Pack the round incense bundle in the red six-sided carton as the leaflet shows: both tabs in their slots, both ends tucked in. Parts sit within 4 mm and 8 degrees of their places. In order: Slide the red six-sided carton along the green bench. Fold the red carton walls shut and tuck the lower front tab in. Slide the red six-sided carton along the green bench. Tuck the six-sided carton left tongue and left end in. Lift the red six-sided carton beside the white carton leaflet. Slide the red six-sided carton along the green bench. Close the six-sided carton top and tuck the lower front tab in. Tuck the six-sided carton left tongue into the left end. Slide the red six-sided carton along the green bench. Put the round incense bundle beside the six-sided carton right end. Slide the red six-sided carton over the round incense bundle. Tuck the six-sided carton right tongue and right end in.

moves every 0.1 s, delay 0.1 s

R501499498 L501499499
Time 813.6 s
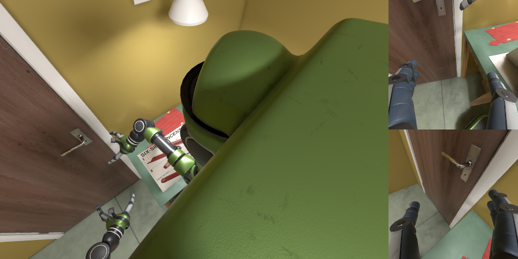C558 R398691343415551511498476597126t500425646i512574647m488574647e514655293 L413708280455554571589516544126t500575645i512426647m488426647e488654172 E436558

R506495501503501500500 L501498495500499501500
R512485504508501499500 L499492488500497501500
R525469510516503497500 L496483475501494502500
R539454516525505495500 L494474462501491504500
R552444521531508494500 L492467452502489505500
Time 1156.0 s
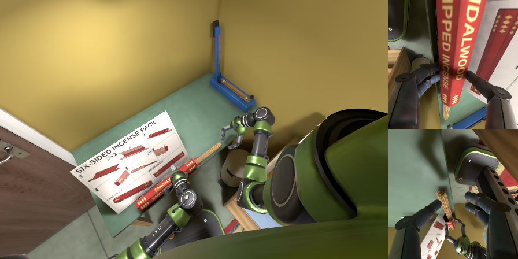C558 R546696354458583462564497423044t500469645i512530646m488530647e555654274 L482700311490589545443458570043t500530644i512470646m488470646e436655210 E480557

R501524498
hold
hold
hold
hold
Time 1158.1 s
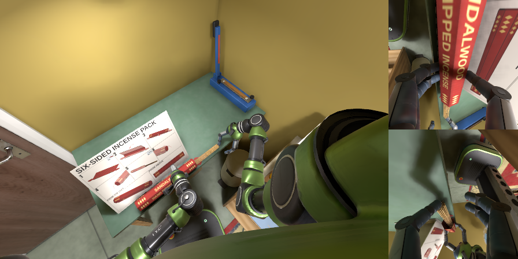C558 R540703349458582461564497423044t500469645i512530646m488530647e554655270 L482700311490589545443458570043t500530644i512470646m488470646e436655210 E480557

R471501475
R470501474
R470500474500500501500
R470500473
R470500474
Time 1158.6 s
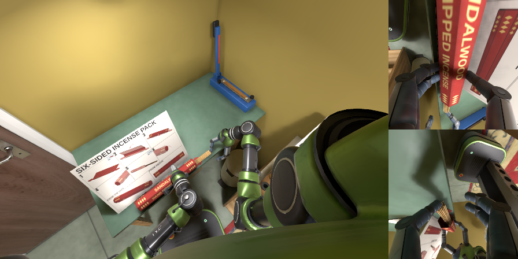C558 R528703340458582461564497424044t500469645i512530646m488530647e550656259 L482700311490589545443458570043t500530645i512470646m488470646e436655210 E480557

R471501474
R472501475
R474501476 Lt500492499
R475501478
R478501481
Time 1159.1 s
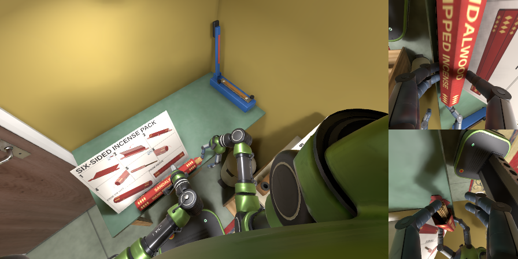C558 R516703330458582461564497424044t500469645i512530646m488530647e550656248 L482700311490589545443458570043t500530645i512470646m488470646e436655210 E480557

R481501483
R486501486
R489501489
R493501492
R496501495
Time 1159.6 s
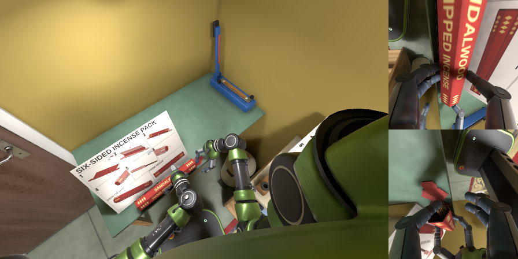C558 R509703324458582461564497424044t500469645i512530646m488530647e551655242 L482700311490589545443458570043t500530645i512470646m488470646e436655210 E480557

hold
hold
R500501498
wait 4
R501502498
hold
hold
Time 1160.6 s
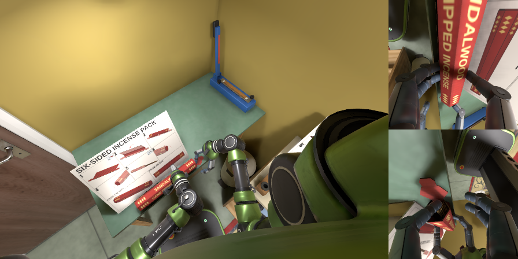C558 R508704324457582461564497424044t500469645i512530646m488530647e551654241 L482700311490589545443458570043t500530645i512470646m488470646e436655210 E480557

hold
R499501497
R498501496
R498501496
R498501497
hold
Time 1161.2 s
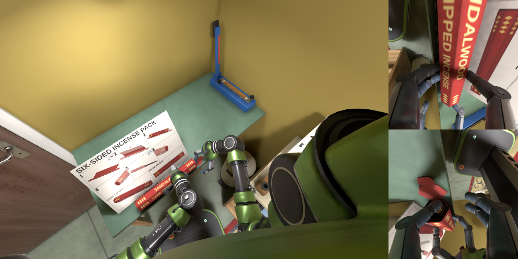C558 R508704323458582461564497424044t500469645i512530646m488530647e551654240 L482700311490589545443458570043t500530645i512470646m488470646e436655210 E480557

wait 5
L500501497
hold
hold
L501501498
hold
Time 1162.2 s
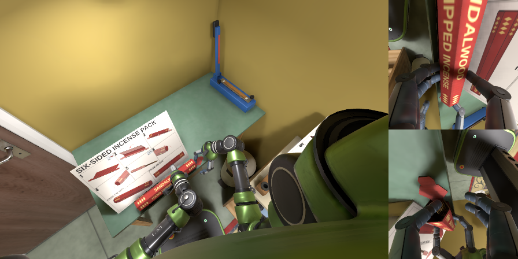C558 R507704323457582461564497424044t500469645i512530646m488530647e552654240 L482700311490589545443458570043t500530645i512470646m488470646e436655210 E480557

hold
R502500499t500497500i500503500m500503500
R505498501 L501501498
R508493505501498500500 L499500496
R511487508504496501500 L497500494
R508483508510489503500 L492500491
R504481506517483505500 L488500487
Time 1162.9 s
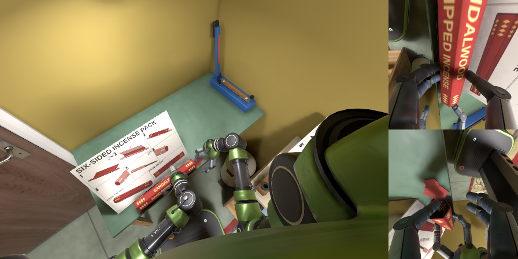C558 R510701325458583462566500425049t500466645i512532646m488533647e551655241 L481700310490589545443458570043t500530645i512470646m488470646e436655210 E480557

R499482504522477506500 L483500483
R496484503525475506500 L479500480
R496489501525473504500 L477501478
R497492501526473502500 L475501476
R498496501526472500500 L474501475
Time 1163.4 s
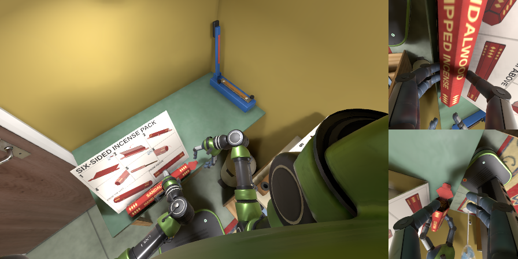C558 R509694327462590477586524455049t500466645i512532646m488533647e551655242 L473700304490589545443458570043t500530645i512470646m488470646e429653203 E480557

R499497501526472498500 L474501475
R499498500525472497500 L476501475
R499499500525472496500 L477502476
R498499500524471497500 L480501478
R497498501524471497500 L483499480500500500500
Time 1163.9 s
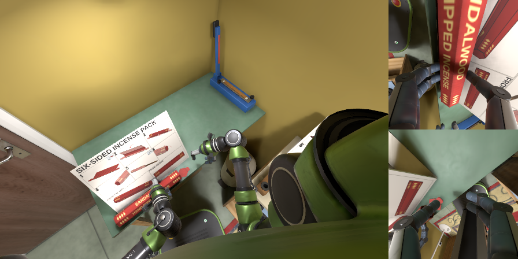C558 R509693329471596498596529502049t500466645i512532646m488533647e552654240 L462700295490589545443458570043t500530645i512470646m488470646e420648193 E480557

R497497501524471497500 L488497484501500499500
R496497502525471497500 L492495487502500498500
R495497502525471498500 L496494491503500497500
R495496502526472499500 L499493492503500496500
R495495502526472500500 L501492494503500496500
